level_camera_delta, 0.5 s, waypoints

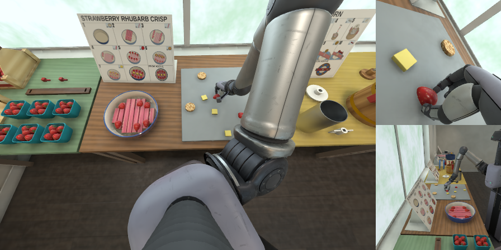R 161 556 410, 0 100 1, -33 -1 94, 13, tips 13 21 104, 12 57 106, 5 37 60, -8 34 54. Base. Head -26 67. Camera 580, 0 92 39, 100 0 0

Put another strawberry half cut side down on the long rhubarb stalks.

R493471495499494500487t501507498i501492498m500500496r500500497 B500500500 E500499
